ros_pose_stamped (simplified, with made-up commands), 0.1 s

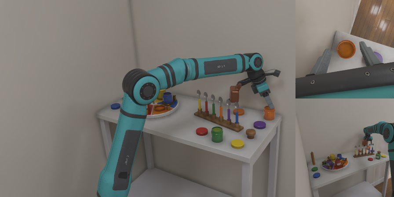R 351 -799 944, -8 -39 -92, -98 20 0, 67. Base. Camera -1040 -204 1690, 91 -2 -42, -7 -99 -11
pose: {position: {x: 0.3511, y: -0.7990, z: 0.9437}, orientation: {x: 0.620, y: -0.757, z: 0.130, w: 0.159}}
gripper: {position: 0.0670}
base: {forward: 0.0000, left: 0.0000, turn_left: 0.000}

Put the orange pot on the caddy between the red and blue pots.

pose: {position: {x: 0.3513, y: -0.7988, z: 0.9160}, orientation: {x: 0.620, y: -0.757, z: 0.130, w: 0.159}}
base: {forward: 0.0000, left: -0.0001, turn_left: 0.000}
